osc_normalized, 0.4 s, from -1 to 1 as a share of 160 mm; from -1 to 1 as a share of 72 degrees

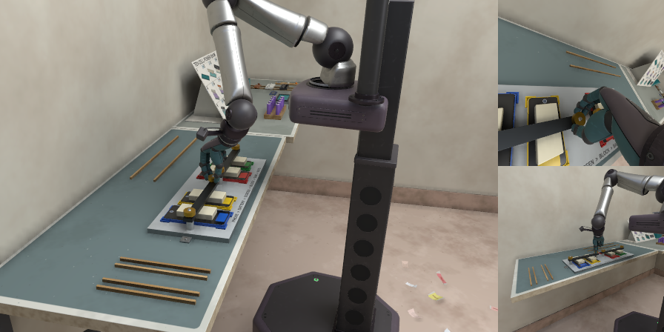R 332 253 66, 0 0 -100, 85 -53 0, 19, tips 15 28 124, 25 61 125, 7 64 125, -10 43 56, -22 42 51. Base. Camera -136 1280 573, 30 -87 -39, -94 -33 1

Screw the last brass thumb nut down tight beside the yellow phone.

[0.001, -0.002, 0.000, -0.001, 0.001, -0.147, 0.91, 0.000, 0.000, 0.000, 0.000, 0.000, 0.000, 0.000, 0.000, 0.000, 0.000, 0.000, 0.000, 0.000, 0.000, 0.000, 0.000, 0.000, 0.000]
